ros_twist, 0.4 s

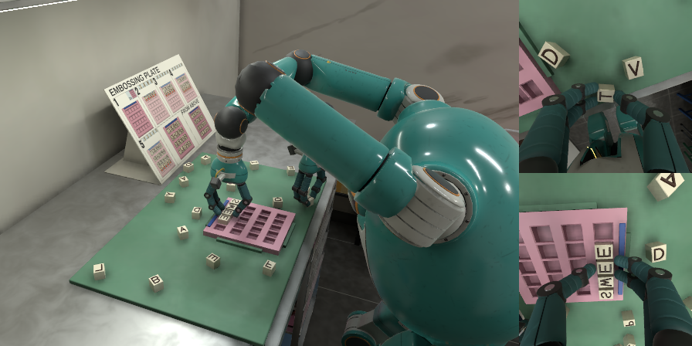R 470 58 46, 1 1 -100, 100 1 1, 25, tips 0 -22 145, 12 20 147, -12 20 146. L 296 -91 39, 1 -1 -100, -43 -90 0, 20, tips 0 19 146, 12 -18 147, -12 -18 147. Base. Camera 160 813 635, 25 -82 -51, -94 -33 6

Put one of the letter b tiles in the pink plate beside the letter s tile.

right_twist: {linear: {x: 0.010, y: -0.020, z: 0.054}, angular: {x: 0.00, y: 0.00, z: 0.09}}
right_gripper: {position: 0.027}
right_thumb: {thumb_x: 0.000, thumb_y: -0.004, thumb_z: 0.000}
right_index: {index_x: 0.000, index_y: 0.003, index_z: 0.000}
right_middle: {middle_x: 0.000, middle_y: 0.000, middle_z: 0.000}
left_twist: {linear: {x: 0.012, y: 0.011, z: 0.057}, angular: {x: 0.00, y: 0.00, z: -0.11}}
left_gripper: {position: 0.004}
left_thumb: {thumb_x: 0.000, thumb_y: -0.009, thumb_z: -0.003}
left_index: {index_x: 0.000, index_y: 0.009, index_z: -0.002}
left_middle: {middle_x: 0.000, middle_y: 0.006, middle_z: 0.000}
cmd_vel: {linear: {x: 0.000, y: 0.000}, angular: {z: 0.000}}
